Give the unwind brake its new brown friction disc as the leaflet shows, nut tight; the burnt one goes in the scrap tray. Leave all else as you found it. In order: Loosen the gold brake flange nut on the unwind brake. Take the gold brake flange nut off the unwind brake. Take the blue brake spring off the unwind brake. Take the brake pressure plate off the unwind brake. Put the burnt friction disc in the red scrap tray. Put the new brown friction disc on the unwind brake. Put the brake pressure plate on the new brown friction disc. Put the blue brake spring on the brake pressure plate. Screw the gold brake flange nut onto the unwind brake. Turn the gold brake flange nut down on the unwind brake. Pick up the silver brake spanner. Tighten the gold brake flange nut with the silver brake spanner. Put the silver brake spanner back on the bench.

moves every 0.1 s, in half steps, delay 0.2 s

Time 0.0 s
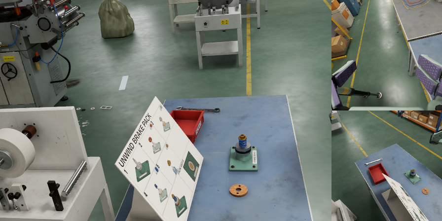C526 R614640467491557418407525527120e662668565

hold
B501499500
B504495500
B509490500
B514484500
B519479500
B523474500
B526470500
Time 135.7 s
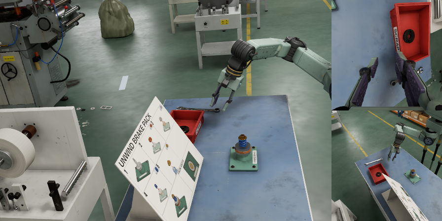C526 R533676609460591512414458530038e624646658

R486510580540416477500
R487510583535416473500
R488512585530416470500
R487516587525416467500
R485520586518422471500
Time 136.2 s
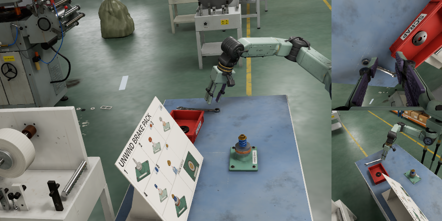C526 R529679630467593515417480448038e627646659

R488526581514430476500
R491532560510446483500
R495532533507464490500
R497520512504482495500
hold
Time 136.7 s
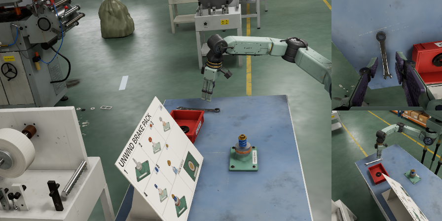C526 R526686650480597512462503407038e624648658

hold
hold
R490510506497500496500
R479520512494500490500
R470532517489502481500
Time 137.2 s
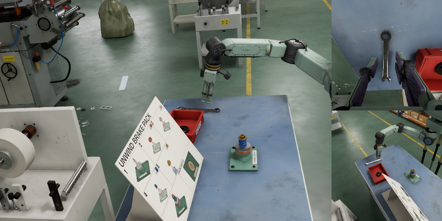C526 R525687650480597512465505407038e623649658

R467540518486502478500
R473546514486502478500
R482546509488502483500
R491538505494502490500
R499526502
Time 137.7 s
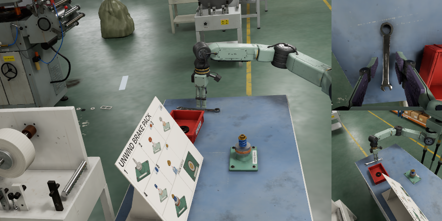C526 R518698654499600500464500407038e608652652

R500512500
R500504500
hold
R500500500500500500462
hold
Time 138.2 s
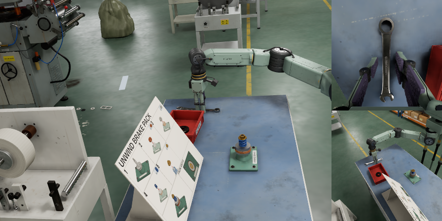C526 R518701654500600500463500407038e607654652

hold
hold
hold
hold
hold
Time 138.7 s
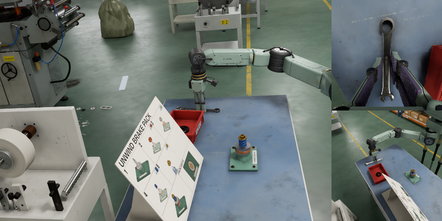C526 R518701654500600500463500407017e607654652

hold
hold
hold
R500478500
R502456496501498503500
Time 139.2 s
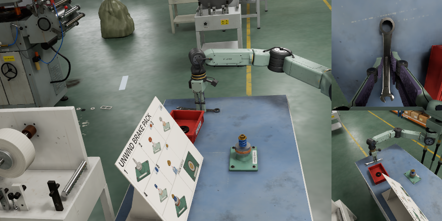C526 R518701654500600500463500407017e607654652

R512440479508490511500
R524440460513484519500
R532452447517480524500e568490528
R537466442517478526500e571500527
R536478439517476526500
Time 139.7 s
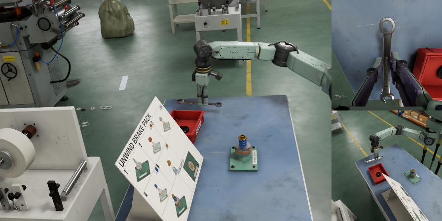C526 R522689648488599508472504404017e616649655

R535482441517476524500
R537484438518474522500
R538484434516472517500
R544482428514468509500
R548480423513464502500
